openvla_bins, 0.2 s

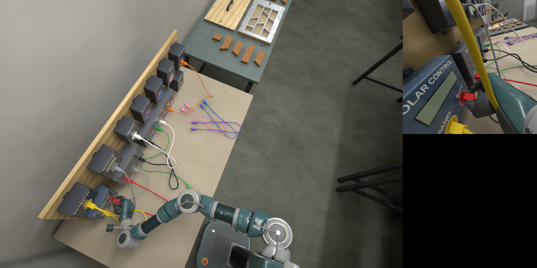R -431 343 1019, -79 -9 60, 40 -83 40, 0, tips 11 42 122, 15 67 126, 7 45 62, -10 43 56, -22 42 51. Base. Camera 1211, 9 -39 -91

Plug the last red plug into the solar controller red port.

124 128 128 127 130 129 0 128 128 128 128 128 128 128 128 128 128 128 128 128 128 128 128 128 128
